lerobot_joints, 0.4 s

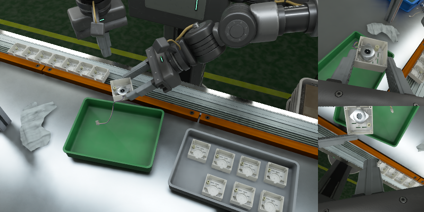R joints 148 -4 -134 80 -51 66 -51, 516 -46 254, -1 1 -100, 71 -71 -2, 0. L joints 122 34 -110 121 -25 -11 -56, 547 24 186, 48 -72 -51, -83 -56 0, 49. Torso joints 631. Camera 941 248 743, -53 -20 -82, -35 94 0
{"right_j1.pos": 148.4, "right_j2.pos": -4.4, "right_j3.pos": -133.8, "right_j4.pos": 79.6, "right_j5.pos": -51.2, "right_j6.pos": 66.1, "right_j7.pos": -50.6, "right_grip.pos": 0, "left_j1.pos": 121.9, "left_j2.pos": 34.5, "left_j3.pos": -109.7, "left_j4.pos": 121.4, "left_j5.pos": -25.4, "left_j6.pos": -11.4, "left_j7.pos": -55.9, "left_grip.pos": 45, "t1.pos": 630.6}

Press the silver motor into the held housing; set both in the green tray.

{"right_j1.pos": 148.6, "right_j2.pos": -4.8, "right_j3.pos": -135.8, "right_j4.pos": 78.3, "right_j5.pos": -50.9, "right_j6.pos": 67.1, "right_j7.pos": -52.4, "right_grip.pos": 1, "left_j1.pos": 112.4, "left_j2.pos": 33.0, "left_j3.pos": -112.0, "left_j4.pos": 101.4, "left_j5.pos": -16.0, "left_j6.pos": 6.9, "left_j7.pos": -74.7, "left_grip.pos": 36, "t1.pos": 630.6}
